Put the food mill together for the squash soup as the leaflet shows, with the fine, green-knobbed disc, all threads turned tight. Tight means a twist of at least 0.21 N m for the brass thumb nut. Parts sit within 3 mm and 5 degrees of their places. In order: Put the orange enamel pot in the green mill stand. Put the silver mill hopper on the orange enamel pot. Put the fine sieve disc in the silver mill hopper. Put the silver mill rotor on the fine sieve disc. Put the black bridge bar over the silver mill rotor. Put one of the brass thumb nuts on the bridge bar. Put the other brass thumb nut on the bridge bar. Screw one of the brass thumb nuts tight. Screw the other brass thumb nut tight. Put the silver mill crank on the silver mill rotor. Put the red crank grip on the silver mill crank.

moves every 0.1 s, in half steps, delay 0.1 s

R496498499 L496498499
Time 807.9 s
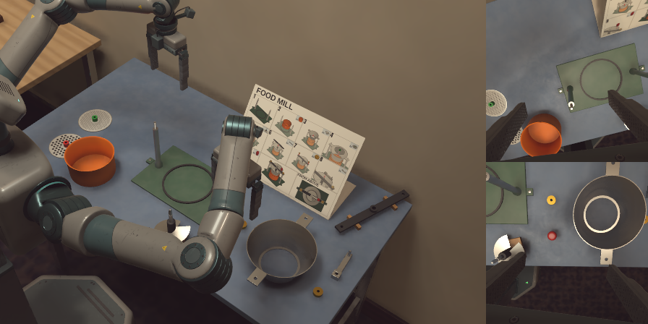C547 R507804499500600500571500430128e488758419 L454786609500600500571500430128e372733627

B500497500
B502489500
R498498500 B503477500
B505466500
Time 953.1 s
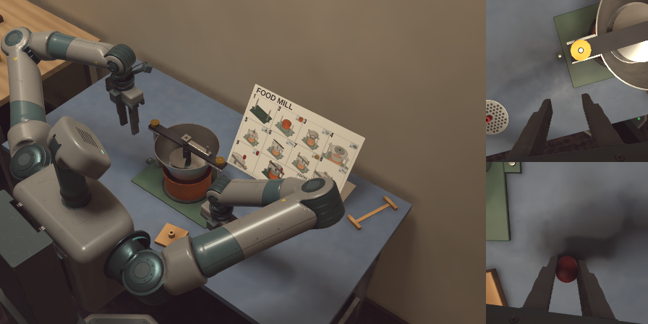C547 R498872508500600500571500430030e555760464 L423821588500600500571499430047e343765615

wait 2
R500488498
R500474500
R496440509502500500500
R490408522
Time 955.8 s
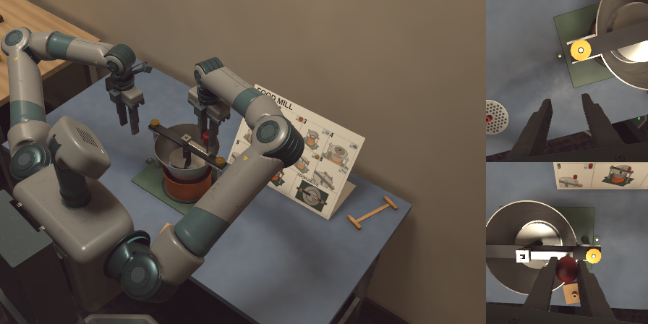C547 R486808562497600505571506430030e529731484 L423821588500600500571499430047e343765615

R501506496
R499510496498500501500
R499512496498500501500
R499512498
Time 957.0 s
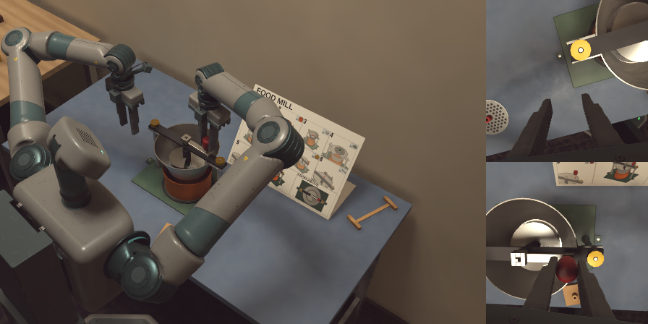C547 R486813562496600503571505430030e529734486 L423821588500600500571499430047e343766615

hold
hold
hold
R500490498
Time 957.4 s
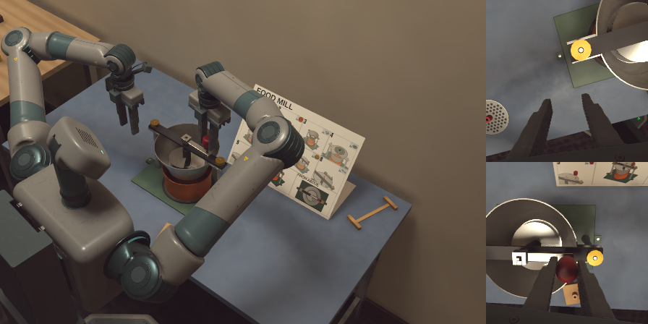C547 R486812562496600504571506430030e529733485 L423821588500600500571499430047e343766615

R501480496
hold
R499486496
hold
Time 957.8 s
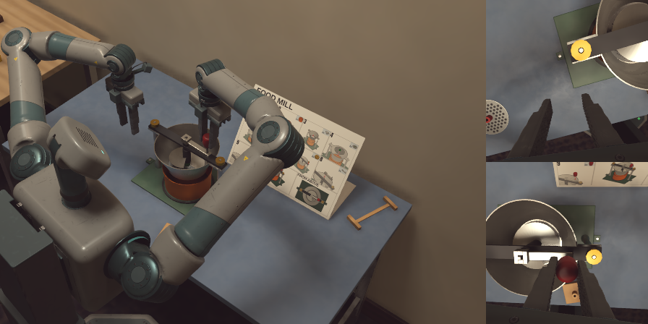C547 R486809562496600504571505430030e529732485 L423821588500600500571499430047e343766615

hold
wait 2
R501502496
R501506496500500502500
R501510496
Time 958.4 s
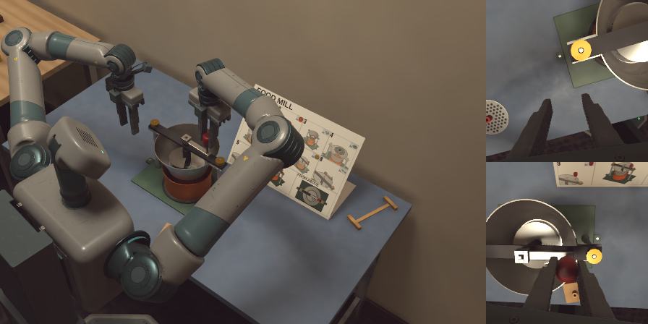C547 R486809562496600503571505430030e529732485 L423821588500600500571499430047e343766615

R500512498
R500512498
R499514498
R499514498
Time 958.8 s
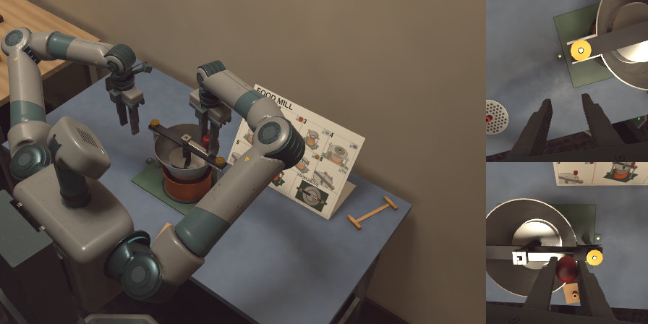C547 R486811562495600503571506430030e530734485 L423821588500600500571499430047e343766615

R499514498
R500514498
R500514498
R499514498
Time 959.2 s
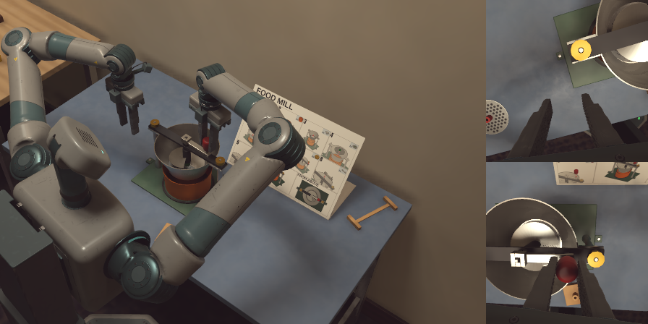C547 R486814562495600503571506430030e530735486 L423821588500600500571499430047e343766615

R499512498
R499512498
R499510496
hold
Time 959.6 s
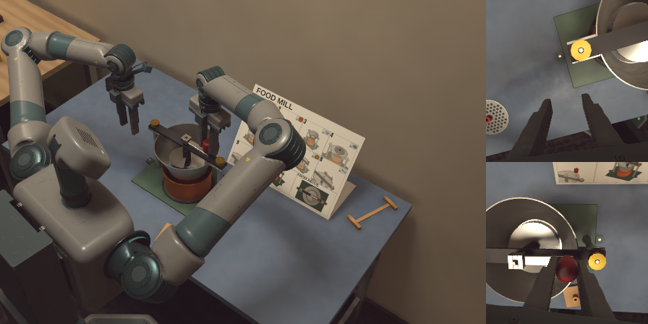C547 R486816562495600503571506430030e530736487 L423821588500600500571499430047e343766615

hold
hold
R500498498
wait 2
R500498498500500500519
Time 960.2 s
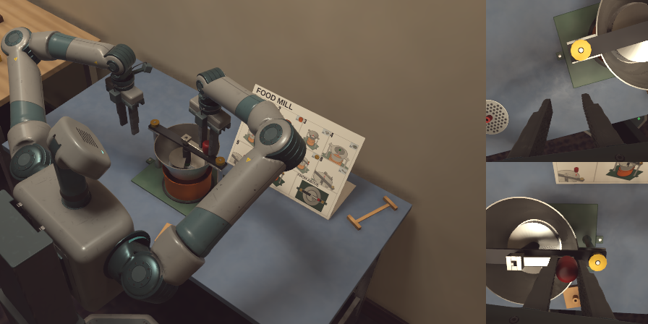C547 R486817562495600503571506430030e531736487 L423821588500600500571499430047e343766615

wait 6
R499498496
hold
R499498494
hold
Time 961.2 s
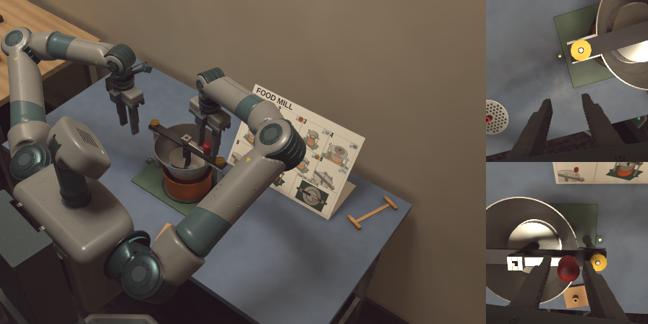C547 R486817562495600503571506430049e531737487 L423821588500600500571499430047e343766615

hold
hold
R500488498
R501472496
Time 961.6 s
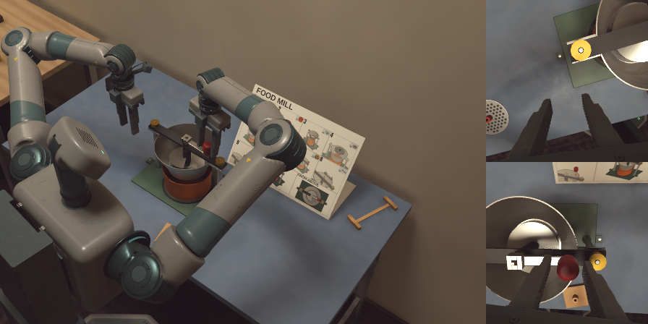C547 R486817562495600503571506430049e531736487 L423821588500600500571499430047e343766615

R503446495e490478489
R505426489e490468481
R510420466e497462462
R516424434499500498500
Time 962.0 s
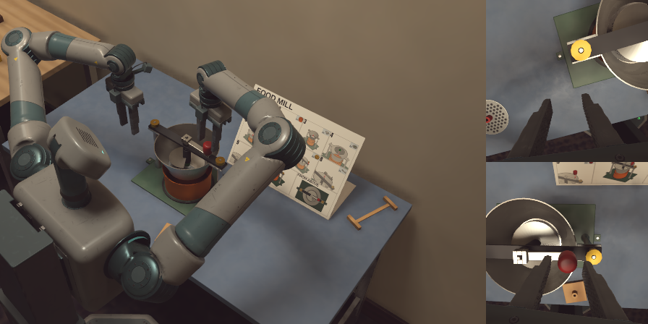C547 R486809561495600503571506430049e530733485 L423821588500600500571499430047e343766615

R525446391497500495500
R533464358497500495521
R536482334497500495500e549480368
R538494328495500495500e549488360
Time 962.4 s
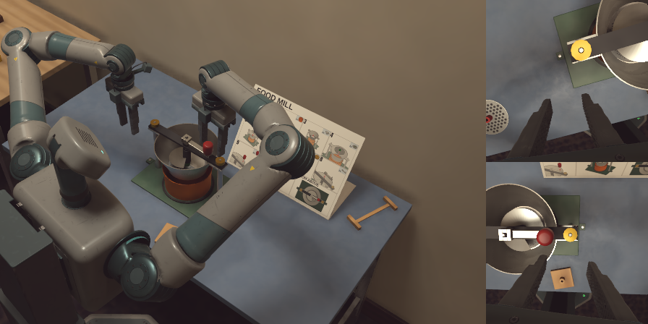C547 R491800545497600502571504430071e533727472 L423821588500600499571499430047e344766615

R533500339e541494368
R528502361
R519502396
R514502427
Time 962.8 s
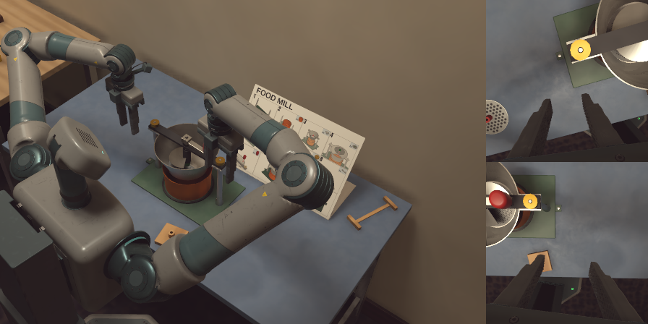C547 R496800520499600502571501430070e541725449 L423821587500600500571499430047e343766615

R508502459498500500500
hold
hold
hold
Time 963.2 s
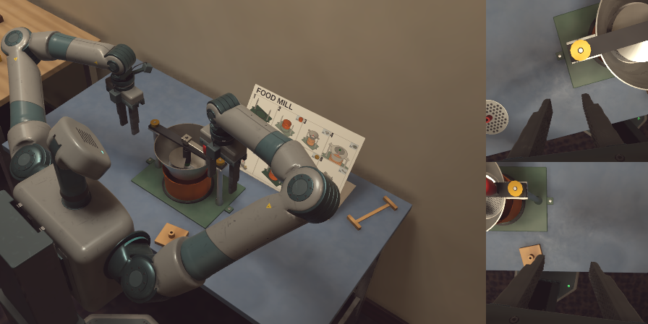C547 R498801514500600501571501430070e543727441 L423821587500600500571499430047e343766615

hold
hold
hold
hold
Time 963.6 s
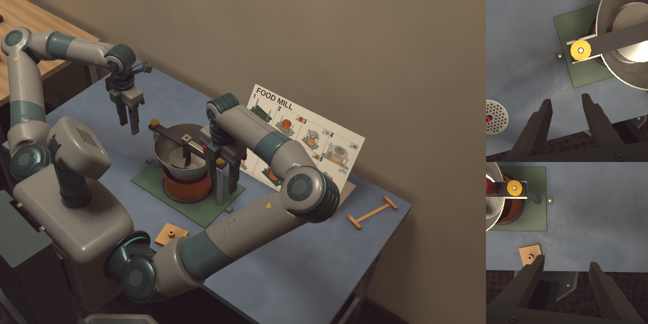C547 R498801514500600501571501430070e543727441 L423821588500600500571499430047e343766615

hold
hold
hold
hold
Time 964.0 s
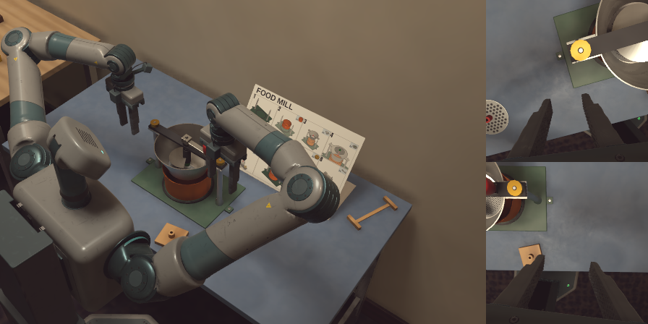C547 R498801514500600501571501430070e543727441 L423821588500600500571500430047e343766615

done
